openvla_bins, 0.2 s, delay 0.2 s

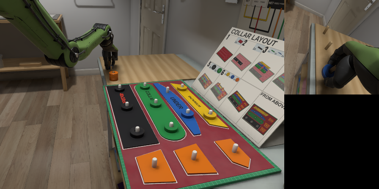R -175 -154 1112, -3 89 45, 25 -43 87, 35, tips 15 21 124, 24 70 125, 6 71 125, -10 40 65. Base. Camera 397, 3 -89 -45

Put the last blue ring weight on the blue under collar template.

129 107 118 128 128 128 51 128 128 128 128 127 128 128 127 128 128 128 127 128 128 128
